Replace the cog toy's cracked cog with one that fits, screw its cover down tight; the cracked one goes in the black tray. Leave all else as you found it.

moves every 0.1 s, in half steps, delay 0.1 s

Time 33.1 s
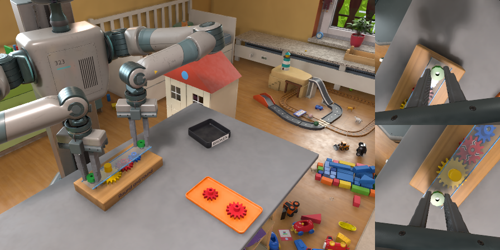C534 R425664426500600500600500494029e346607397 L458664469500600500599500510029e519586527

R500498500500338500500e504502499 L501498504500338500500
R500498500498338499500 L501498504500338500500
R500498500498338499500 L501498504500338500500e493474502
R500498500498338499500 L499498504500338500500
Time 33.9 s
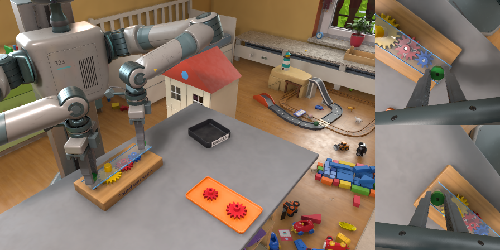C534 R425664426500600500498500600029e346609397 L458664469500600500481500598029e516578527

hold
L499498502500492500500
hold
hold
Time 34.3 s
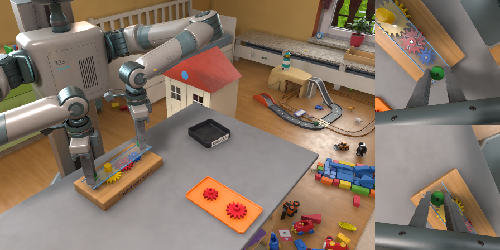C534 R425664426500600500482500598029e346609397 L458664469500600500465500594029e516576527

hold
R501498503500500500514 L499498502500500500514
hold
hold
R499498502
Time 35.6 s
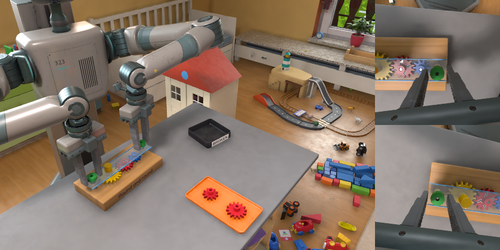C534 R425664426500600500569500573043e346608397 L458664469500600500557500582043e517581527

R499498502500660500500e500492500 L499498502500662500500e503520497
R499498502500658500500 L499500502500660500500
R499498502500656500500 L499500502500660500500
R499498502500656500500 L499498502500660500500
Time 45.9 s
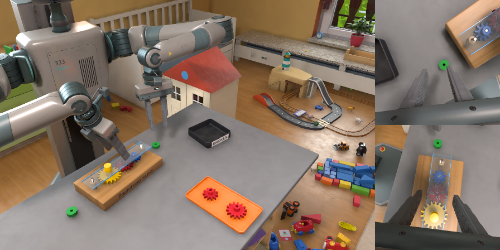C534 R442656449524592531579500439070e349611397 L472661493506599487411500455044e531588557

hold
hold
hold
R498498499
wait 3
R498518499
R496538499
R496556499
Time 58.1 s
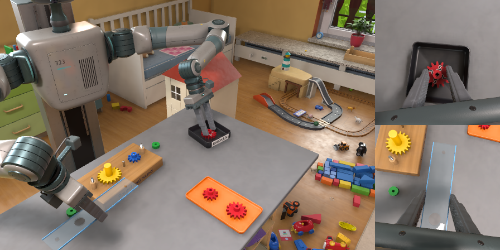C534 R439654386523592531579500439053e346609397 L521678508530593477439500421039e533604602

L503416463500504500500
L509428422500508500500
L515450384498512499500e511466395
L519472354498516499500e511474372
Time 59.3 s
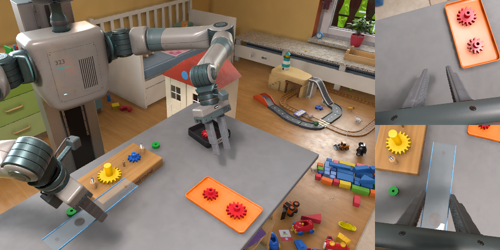C534 R439654386523592531579500439053e346609397 L530664452525592471424500435039e531596552

L524496330495516496500e447514353
L522496334495516496500e440516357
L521500344495516496500e434520361
L519508366495514496500
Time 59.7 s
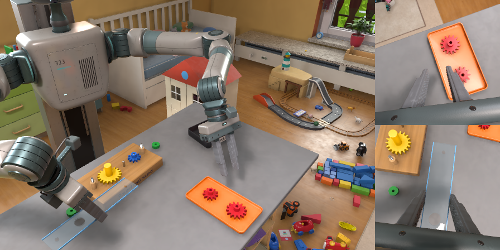C534 R439654386523592531579500439053e346609397 L533663429523592468419500441039e525597536

L516524397495510496500
L512536432497508497500
L507538462
L504528482
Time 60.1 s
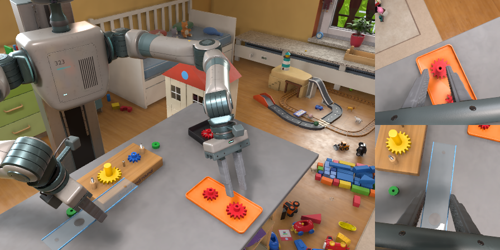C534 R439655386524592531579500439053e346609397 L535666411522591465416500446039e517600520

L502516494498500499500
hold
hold
hold
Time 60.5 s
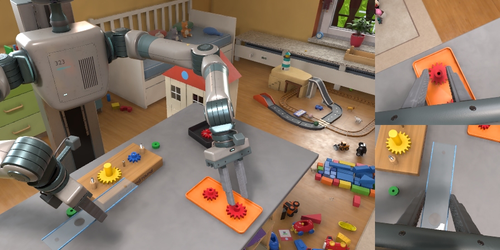C534 R439654386524592531579500439053e346609397 L536670408522591465415500447039e515603518

L499512502
L498526499
L498536499
L498538499
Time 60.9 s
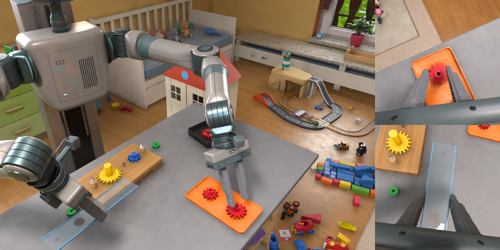C534 R439654386524592531579500439053e346609397 L536672408522591464415500447039e515604518

L499532502
L499524502
hold
hold
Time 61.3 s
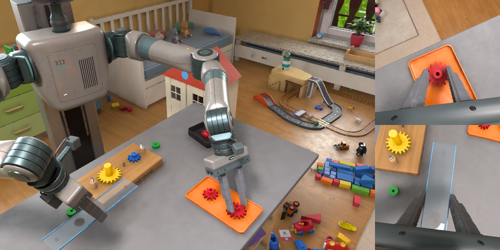C534 R439654386524592531579500439053e346609397 L536677408522591464415500447039e515607517

hold
hold
hold
L499498504500500500494
hold
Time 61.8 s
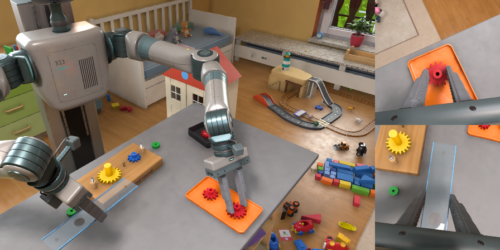C534 R439654386524592531579500439053e346609397 L536678408522591464415500447033e515608517

L499498502500500500494
L501498503
L499498502500500500494
hold
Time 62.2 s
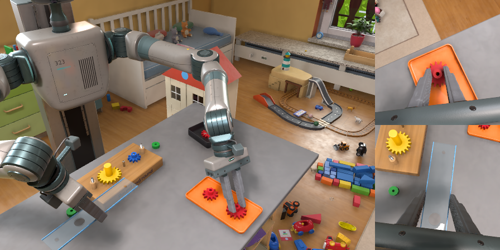C534 R439654386524592531579500439053e346609397 L536678408522591464415500447021e515608517

L499498502500500500494
hold
L499498502498500499494
L499498504
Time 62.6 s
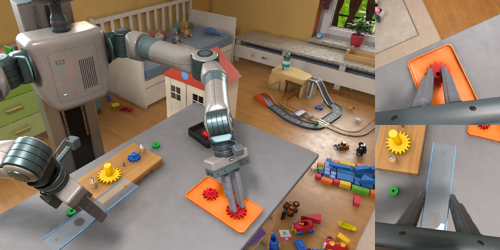C534 R439654386524592531579500439053e346609397 L536678408522591464415500447018e515608517

L496486505
L491464507500502500500
L478436513500504500500e504462506
L455410524502508501500
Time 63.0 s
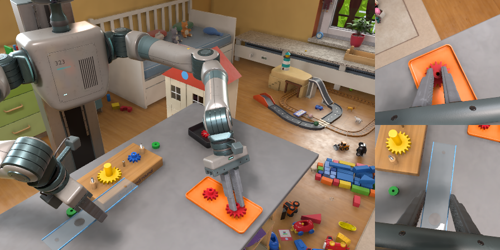C534 R439655386524592531579500439053e346609397 L535675408523590464415500447018e515607518

L429400536502514501500
L404402548504518501500
L381420559503522503500
L363444567503526503500e521460542
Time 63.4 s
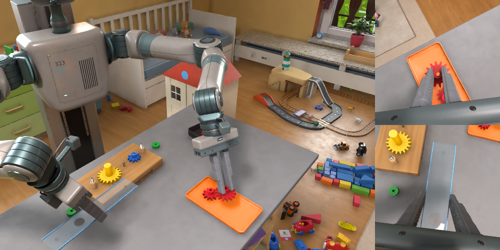C534 R439654386524592531579500439053e346610397 L523660414520591463411500454018e519596524

L350464573501528503500e520470539
L340478576502530501500e515476533
L337486579502530501500e512484526
L334488580501532503500e505484515
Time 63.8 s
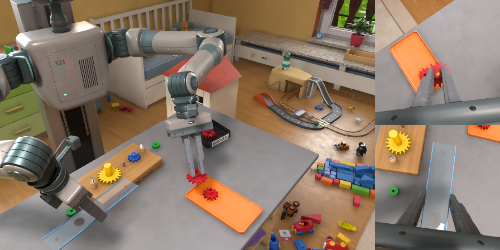C534 R439654386524592531579500439053e346609397 L503655423515591461406500466018e521592529

L336490581501532503500
L336490581501532503500
L334490580501530503500
L334490580499530502500
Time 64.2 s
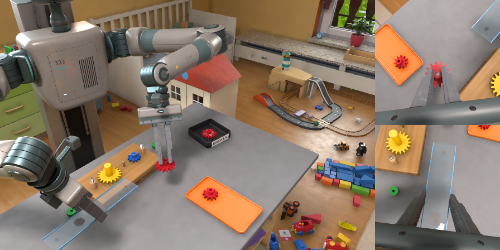C534 R439654386524592531579500439053e346609397 L478654435508591459402500481018e522589532

L338490577500530500500
L348492572500530500500e475482463
L371506561500526500500
L402526547499518502500
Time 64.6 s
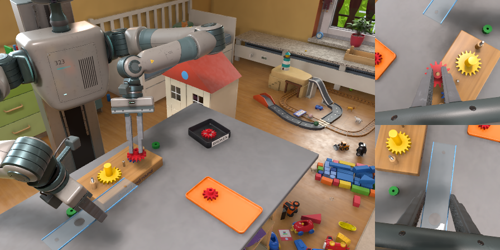C534 R439655386524592531579500439053e346609397 L452653447501591458400501498018e518586527

L435542532499512502500
L465544519
L484532509
L493518506
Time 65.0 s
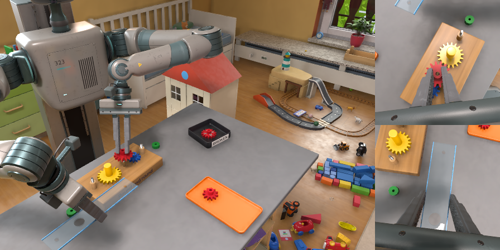C534 R439655386524592531579500439053e346609397 L444659450499591458400500503018e517589523

hold
hold
hold
L500502500
L501506498
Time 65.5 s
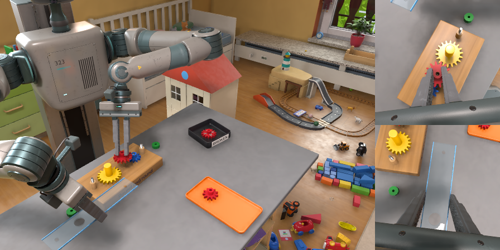C534 R439654386524592531579500439053e346609397 L444660451499591458400500503018e517590523

L501514498
L500520500
L501524503
L501526503
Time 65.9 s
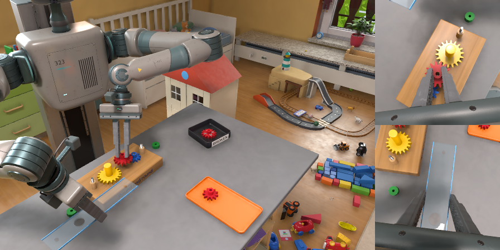C534 R439654386524592531579500439053e346609397 L444662450499591458400500503018e517591522

L501526503
L499526502
L499524502
L499520502
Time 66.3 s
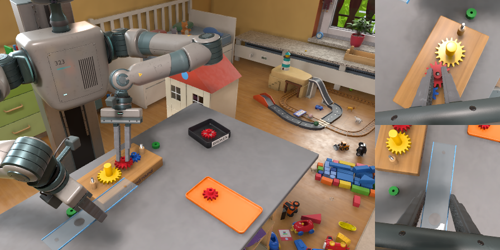C534 R439654386524592531579500439053e346609397 L444666450499591458400500503018e517594522

L499514502
hold
hold
hold
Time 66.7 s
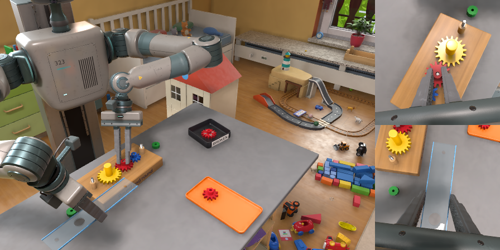C534 R439654386524592531579500439053e346609397 L444669450499591458400500503018e517597522

L501500503500500500526
hold
hold
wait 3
R500496511 L499492504
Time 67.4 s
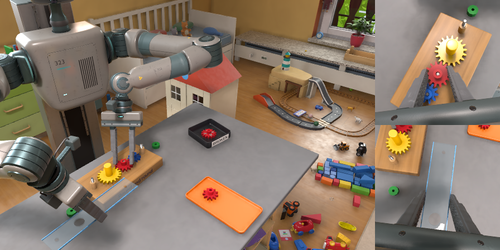C534 R439655386524592531579500439053e346609397 L444669450499591458400500503044e517597522

R502498541 L499468504
R503498578 L501440504
R504500610 L510418519504494501500
R505500627 L524416541508488503500
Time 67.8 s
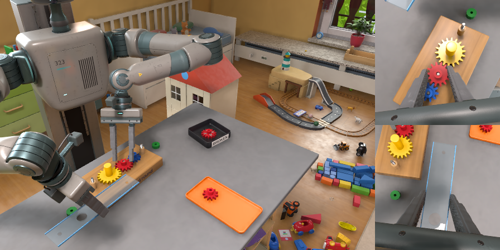C534 R439655392524592531579500439053e344610396 L444664450499591458400500503044e517594522

R505500632 L547444577515476505500
R504500634e494506500 L567476608521466508500
R504500634e500502500 L582506632527458508500
R504500634 L587516640529456508500
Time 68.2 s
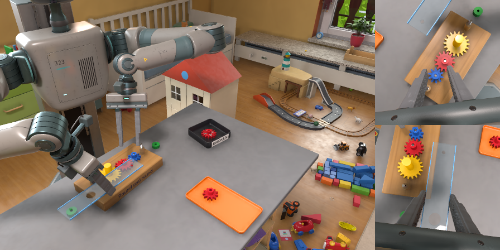C534 R440655413524592530579500439053e341611396 L453656463501594466401497488044e522587533

R504500634 L585520640528456506500e546500608
R504500634 L582520632526458503500e539500604
R504500629 L571518615523462502500
R504504623 L558516598521468501500
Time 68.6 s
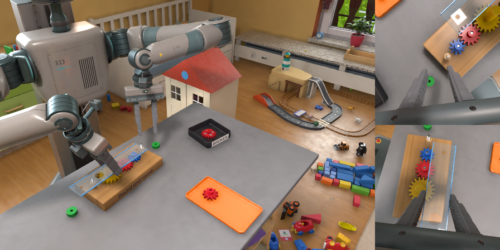C534 R441655431524592531579500439053e343611396 L464659481504598478405497468044e527586546

R503512603 L542510571515476499500
R502520582 L527508548511484500500
R500524553 L515504529
R500524530
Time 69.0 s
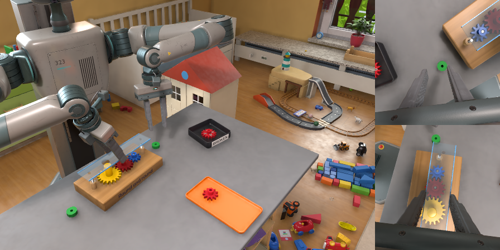C534 R442657446524592531579500439053e347611397 L471661492506599486410499456044e530587556

R500516513
hold
hold
hold
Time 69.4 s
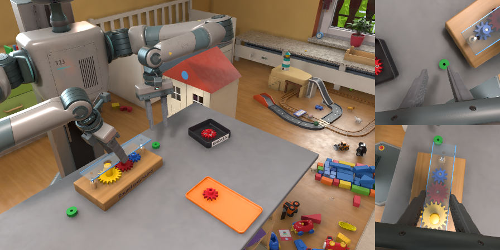C534 R442660448524592531579500439053e348613397 L472661493506599487411500455044e531587557

hold
hold
hold
R496498499 L498498499
L496498499
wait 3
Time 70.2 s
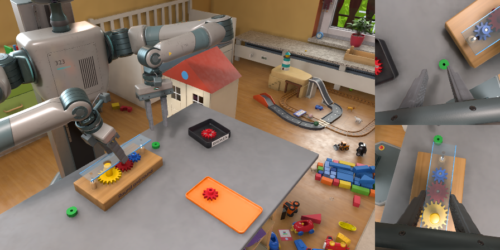C534 R442660448524592531579500439053e348614397 L471661493506599487410500455044e531587557

hold
R499504502
R500508500
R498516499
R498518499
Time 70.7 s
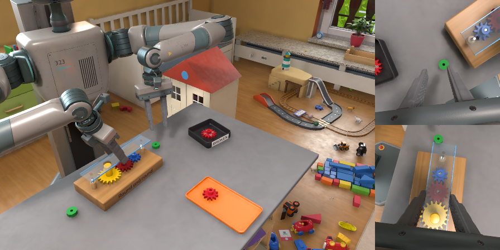C534 R442661448523592531579500439053e348614397 L471661493506599487410500455044e531587557

R497520501
R499522502
R499522502
R499522502
